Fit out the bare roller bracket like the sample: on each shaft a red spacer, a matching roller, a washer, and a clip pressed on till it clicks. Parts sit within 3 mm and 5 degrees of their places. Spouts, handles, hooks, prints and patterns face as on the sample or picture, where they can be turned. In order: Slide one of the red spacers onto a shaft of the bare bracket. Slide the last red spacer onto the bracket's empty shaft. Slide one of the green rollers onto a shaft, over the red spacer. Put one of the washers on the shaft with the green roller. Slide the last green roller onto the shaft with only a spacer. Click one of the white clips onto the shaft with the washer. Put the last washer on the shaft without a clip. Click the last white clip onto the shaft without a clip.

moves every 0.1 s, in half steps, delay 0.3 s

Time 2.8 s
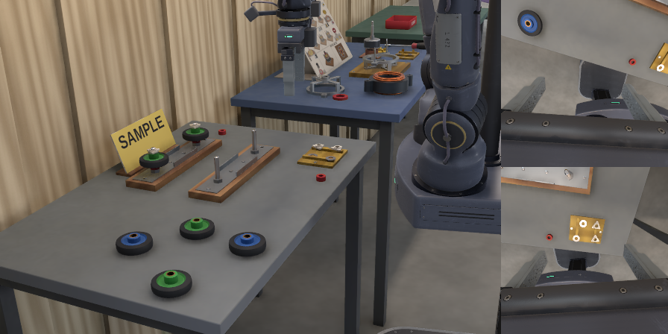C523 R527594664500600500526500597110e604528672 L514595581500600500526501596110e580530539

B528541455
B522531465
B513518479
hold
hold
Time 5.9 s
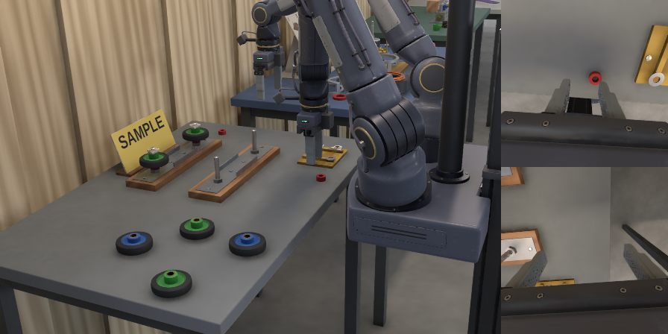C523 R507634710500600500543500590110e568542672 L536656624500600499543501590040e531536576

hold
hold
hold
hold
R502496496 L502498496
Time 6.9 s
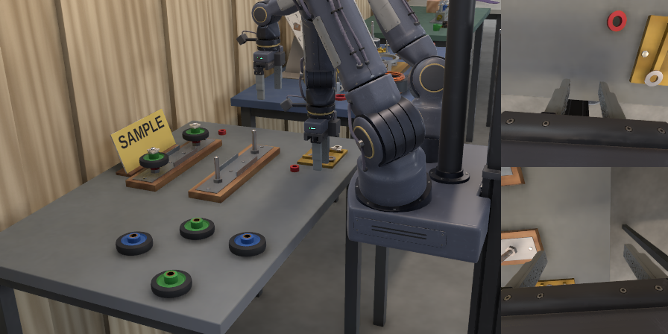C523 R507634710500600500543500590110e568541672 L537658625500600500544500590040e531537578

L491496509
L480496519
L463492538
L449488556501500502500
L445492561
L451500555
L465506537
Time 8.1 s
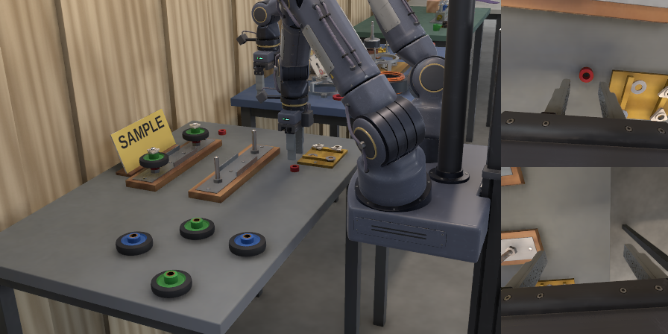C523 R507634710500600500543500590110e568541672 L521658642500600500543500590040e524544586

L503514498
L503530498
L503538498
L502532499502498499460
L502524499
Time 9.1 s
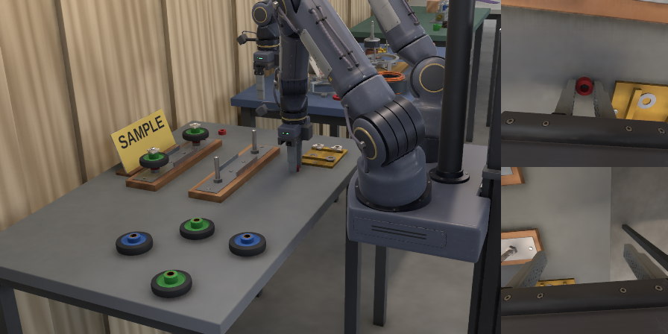C523 R507634710500600500543500590110e568541672 L522666643500600500543500590023e523548592

hold
R490506503500500500460 L499488498
R475514506500500500460 L498472497
R454528511500500500460 L482454488
R436542516 L464444477
R423552520 L442440467
R417554522501500502460 L429442459
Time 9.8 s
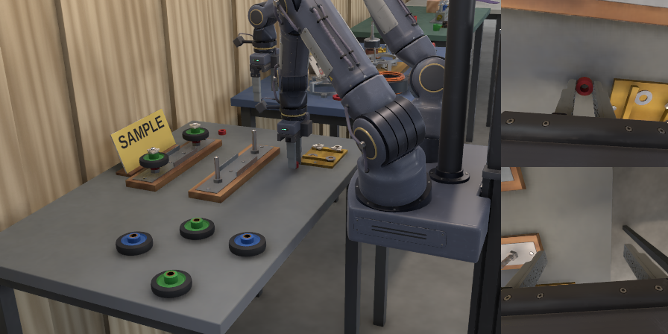C523 R500638712500600499543500590103e563545674 L519660641500600500543500590023e523546588

R417552522501500502460 L424446456
R419550521501500502472 L422450455
R425546522 L419454455
R437538518 L418460453e480500451
R455526512 L416464451
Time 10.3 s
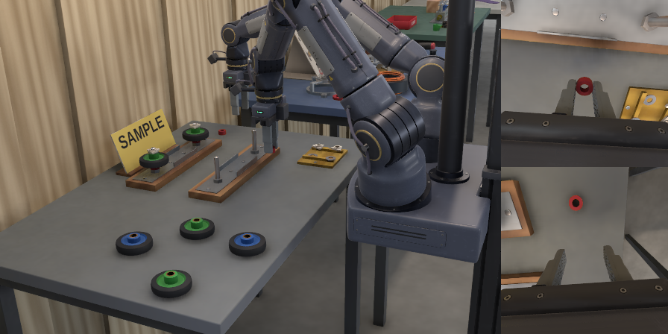C523 R481651717501600500543500590039e544567679 L502647632500600500543500590023e520541571

R473514507 L418472453
R488504504 L423484457
L432498463
L454508474
L476512483
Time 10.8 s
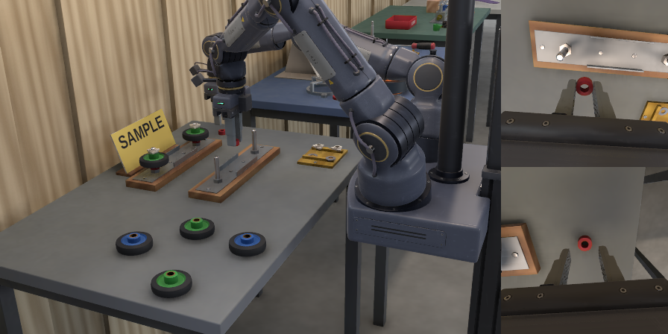C523 R470658720500600500543500590039e537585681 L480639620500600500543500590023e515542561

L491508494
L499502498
hold
hold
hold
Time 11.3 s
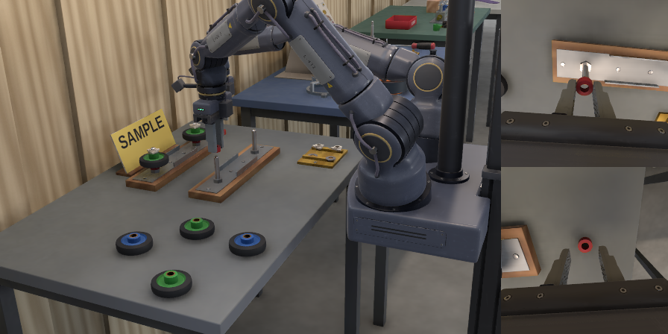C523 R469658720500600500543500590039e537585681 L473641616500600500543500590023e512543560

hold
L503500500
R504500499
L503498500
hold
R503498498
R503500498 L502500499
R503512498 L502510499
R503526498 L502520499
R503534498500502500500 L502520499
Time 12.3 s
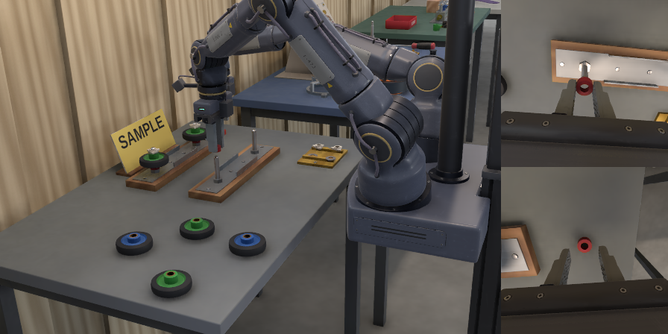C523 R470658720500600500543500590039e537585681 L473641616500600500543500590023e512543560

R503530500500502500460 L502514499
R503522500 L502514499
R502512499 L502520499
R500504497 L503534498
L503544498
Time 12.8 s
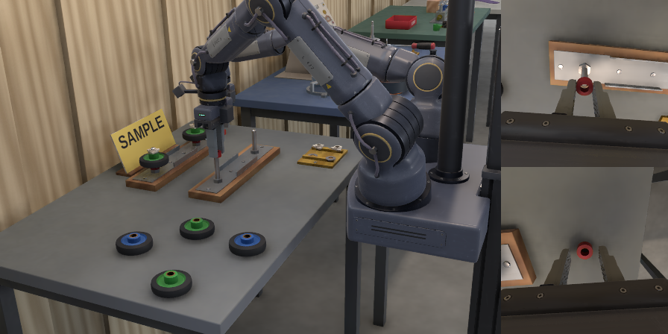C523 R470665721500600500544500590039e536588682 L473645617500600500543500590023e511545561

L504550499
L503548500
L503534500
L502518499
hold
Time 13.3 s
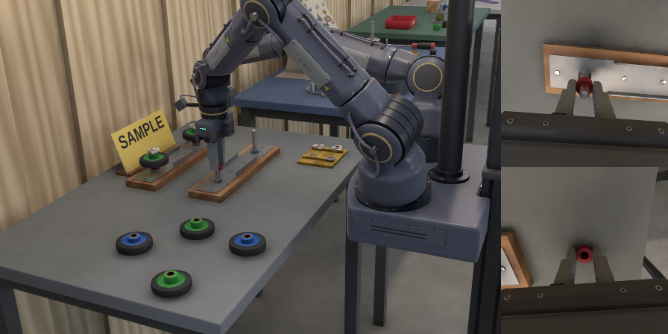C523 R470666720500600500544500590023e536589682 L473655617500600500543500590023e507549565

hold
L502500499500500500517
hold
hold
hold
hold
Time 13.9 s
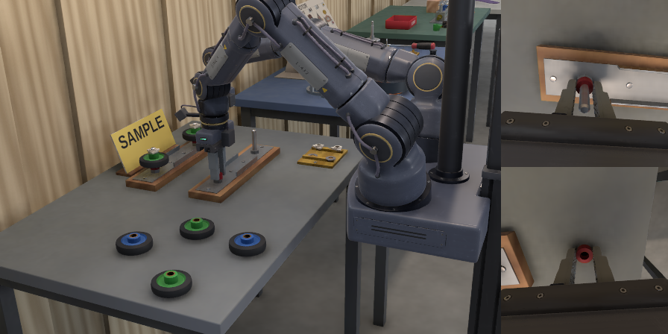C523 R470666720500600500544500590023e536589682 L473659617500600500543500590025e506550566

hold
R503496498 L502496499
R503484498 L502482499
R504468495 L502464499
R514452475 L503440500
R526444450 L502424496
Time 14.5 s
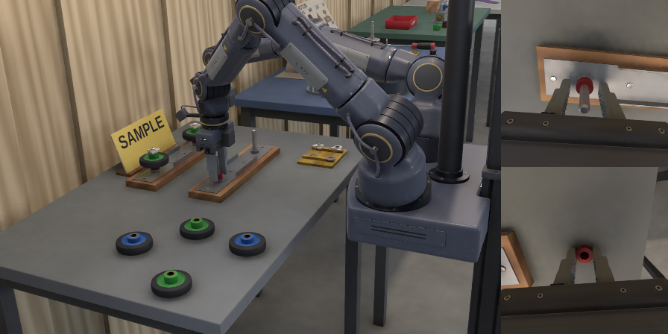C523 R470665720500600500544500590023e536588682 L473658617500600500543500590040e507549565

R534440427 L500436476
R539444413e529402445 L494456450
R541450409 L489480419
R543456408 L487494399
R544460407 L487502392
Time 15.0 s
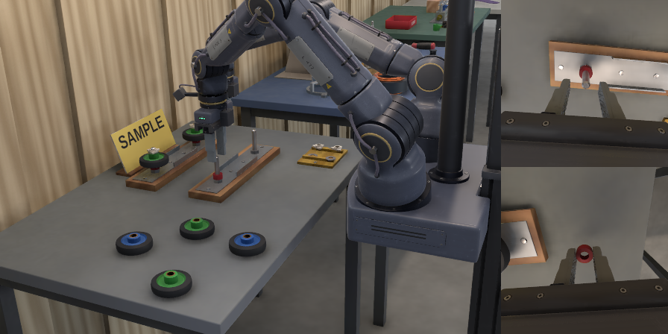C523 R475653709499600500544500590023e542566673 L473644613500600500543500590040e513543558

R545464404 L486504390
R545468402 L486506387
R545474404 L487508389500500500500
R542484411 L484508388
R536492423 L484510388
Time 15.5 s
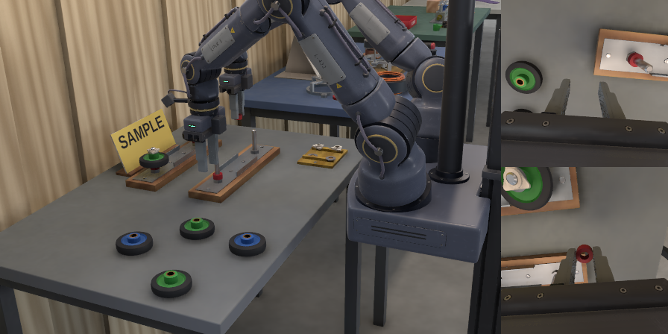C523 R486643685500600500544500590023e554547660 L469643587500600500543500590040e518539542

R527500444 L485510393
R517502466 L486510394
R510502486 L486512390
L486512390
L486512390
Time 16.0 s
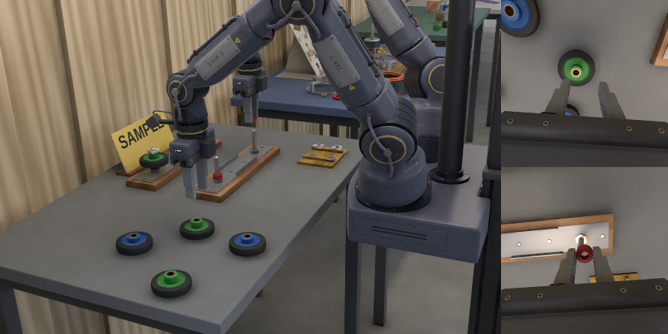C523 R495640664500600500544500590023e561540652 L464646555500600500543499590040e522539532

L486514390
L487514392
L486514394e489522464
L488514403
L490512414
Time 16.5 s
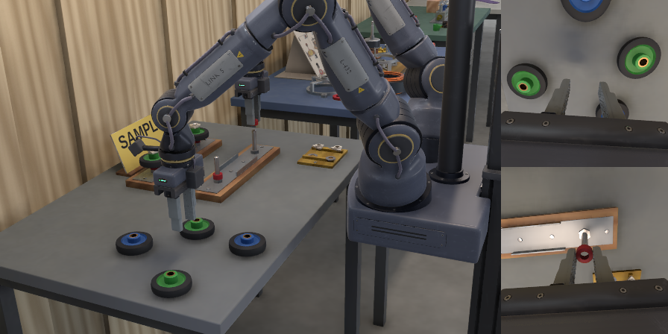C523 R495640664500600500544500590023e561540652 L460650526500600500543499590040e521542524

L492508437
L497504461
L500502483
hold
L503498500
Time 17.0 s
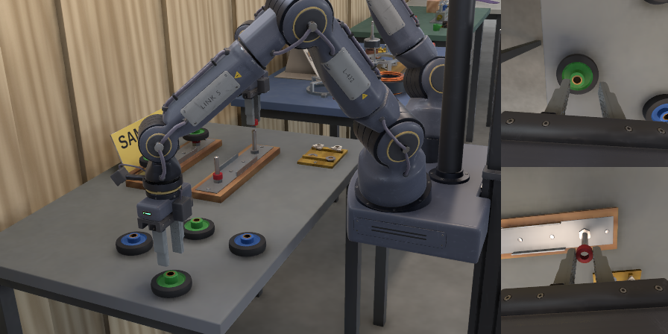C523 R495640664500600500544500590023e561540652 L458653507501600501543499590040e519547517

hold
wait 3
L502496503
hold
hold
hold
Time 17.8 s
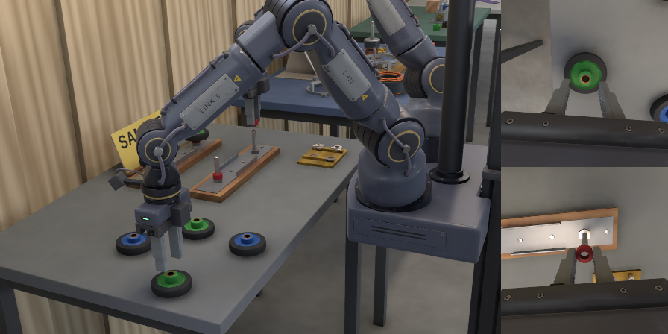C523 R495640664500600500544500590023e561540652 L457653505500600500543500590040e519547517

R501510502 L503514500
R501520502 L504528502
R501520502 L504536502
R501514502 L502530503501500502460
R503516500 L504522502
R503522500 L503512500
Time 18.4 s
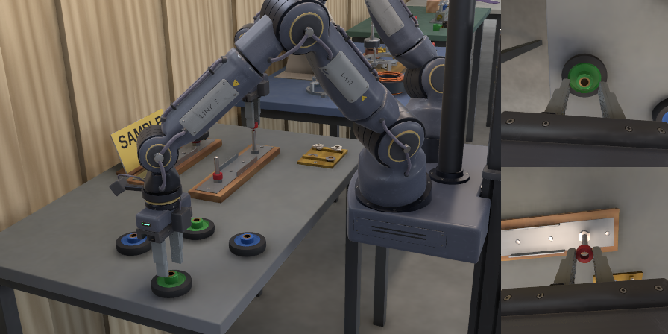C523 R495643664500600500544500590023e559541652 L457658506500600500543500590040e516549517

R503534500
R503544500
R501550502
R501546502
R503532500 L503498500
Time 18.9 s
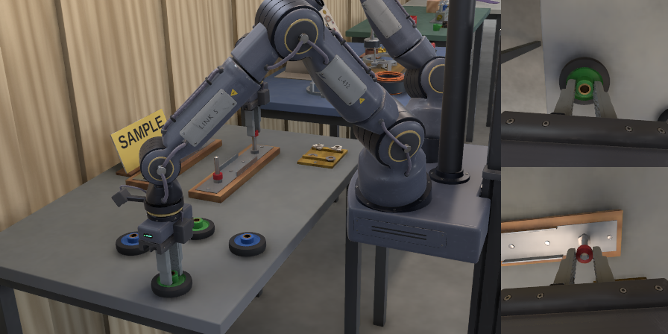C523 R495652664500600500544500590023e556544652 L458662506500600501543499590025e515550516

R503518500
R503508500
hold
hold
R503500500500498500517
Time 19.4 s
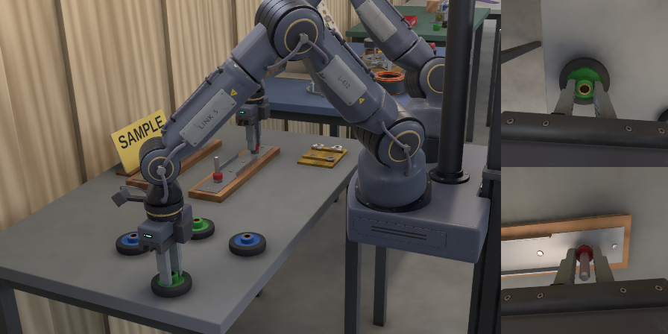C523 R495659664500600500544500590023e552547653 L458662506500600501543499590025e515550516

hold
R503500500500500500500
hold
hold
hold
R503488500 L501490502
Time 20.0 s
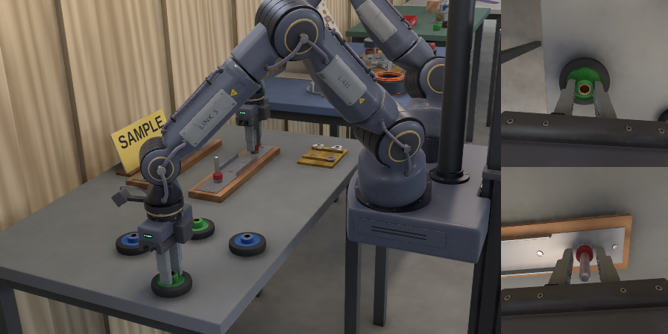C523 R495659664500600500543500590040e552547653 L458662506500600501543499590025e515550516

R503472500 L502478503
R501450502 L506464518
R503430500 L511456546
R506428501500494500496 L513454577
R510446500500482500500 L516458594
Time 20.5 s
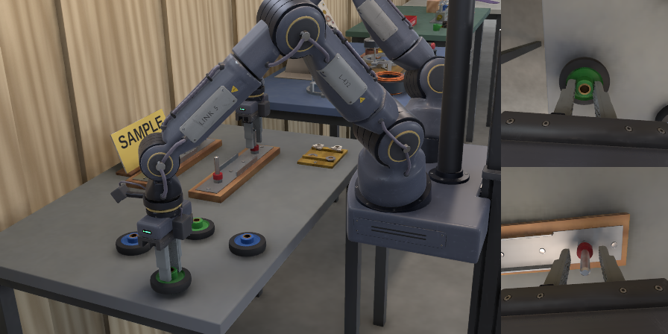C523 R495652664500600500543500590040e555545653 L458657508500600501543499590025e517548517

R517466500500470500500 L517464603
R529480499500464500500e526484506 L517466603
R539488499500462500500 L517468606
R543496499500462500500 L518470605
R545502498500460500500 L519472609
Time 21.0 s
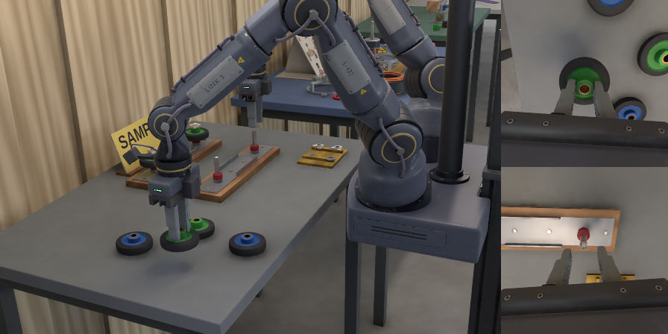C523 R498641664500600500525500597036e563539654 L461648531500600500543500590025e523541525

R543508499500460500500 L518474608
R542510500500460500500 L518476608
R542512500500462500500 L518478608
R542514497500462500500 L516478609
R540516498500460500500 L518480608
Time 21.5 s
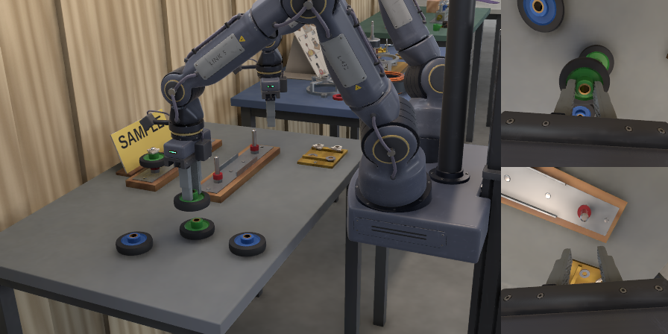C523 R510642663500600500486500599036e571535658 L465641562500600500543500590025e524538532

R540516498499460498500 L518482608
R540516498500462500500 L519484609
R538518498500462500500 L516488609500500500500
R538520498500460500500 L517492610
R538522498500460500500 L515494604
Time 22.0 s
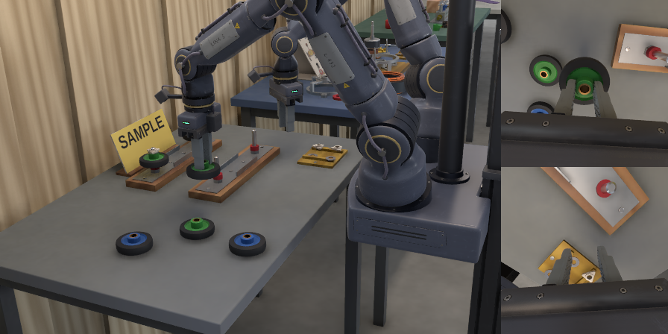C523 R520647663500600500452500588036e576534662 L469636590500600500543500590025e520538542

R538522498500462500500 L517498593
R537522496500462500500 L513500574
R535524497500460500500 L509502550
R530524498500462500500 L506502525
R528524497500466500500
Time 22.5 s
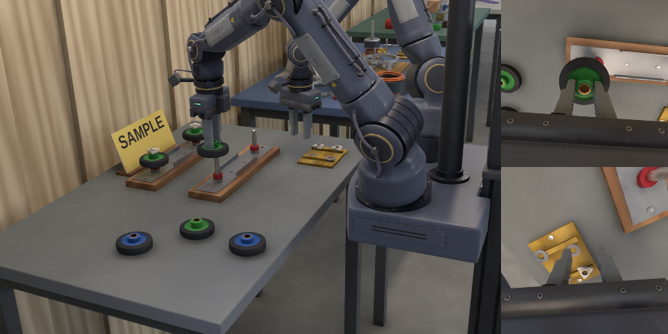C523 R529652663500600500426500568036e579534666 L473636613500600500543500590025e514542557

R523520498500474500500
R516514498500482500500
R507508500500488500500
hold
R502500499
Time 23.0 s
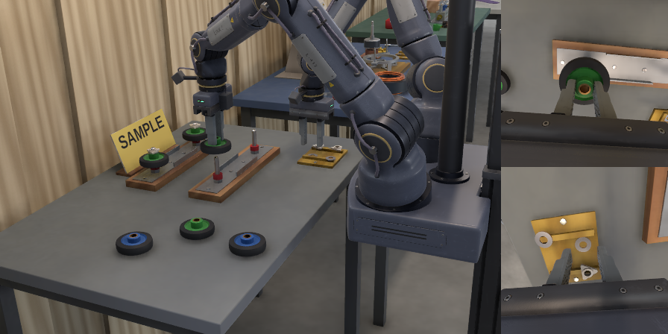C523 R535658662500600500410500544036e579535668 L473636617500600500543500590025e514542559

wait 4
L500500497
hold
hold
hold
R500508500 L503508500
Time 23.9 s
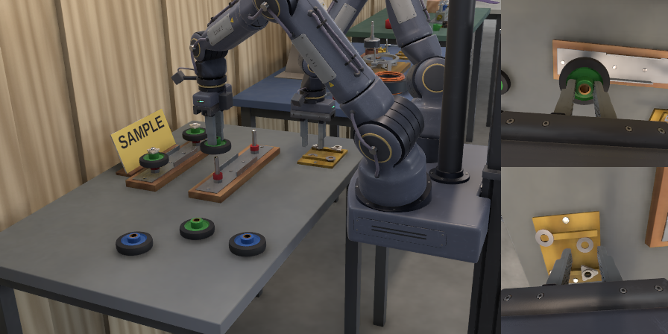C523 R535659662500600500410500543036e578535668 L473636617500600500543500590025e514542559

R499518498 L504518499500502500500
R499524498 L503520498
R500522497 L502514499
R502518499 L502514499e487510502
R502514499 L502520499
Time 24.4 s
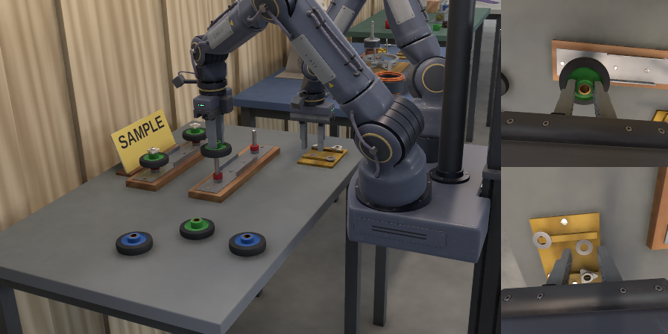C523 R534662662500600500410500543036e575536668 L473639616500600500544500590025e513543560

R500508500 L502528499
R502504499500500500464 L502532499
L502534499
L502532499
R502500499 L503524500
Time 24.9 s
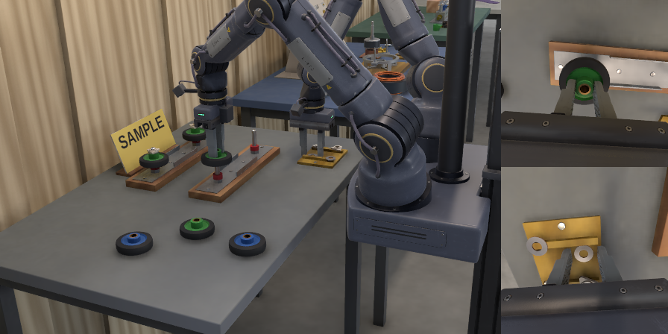C523 R534665662500600500410500543036e572538668 L473646616500600500544500590025e510545561

L503514500
L502506499
hold
hold
L502500499500500500515
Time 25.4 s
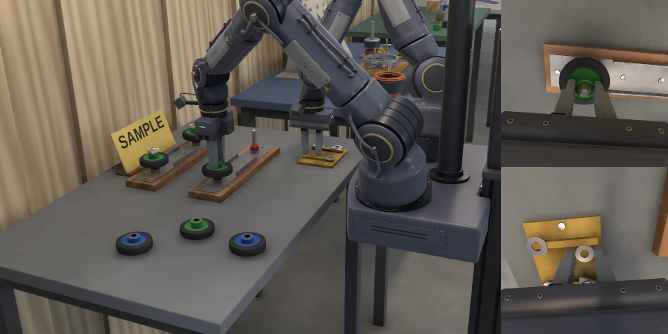C523 R534665662500600500410500543026e572538668 L473651617500600501544500590025e508547563

hold
hold
hold
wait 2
R502492499 L503490500
R502478499500502500500 L503476500
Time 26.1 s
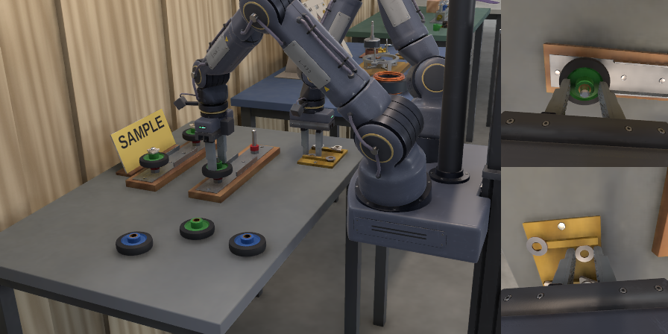C523 R534665662500600500410500543026e572538668 L473652616500600501544500590040e508547562

R487462489500510500500 L501462494
R466452473500520500500 L500454486
R444450456502528499500 L495462462
R426452445500534500500 L489480429
R418458440500536500500e468504452 L486500404
R416460437500538500500e460508447 L483510394
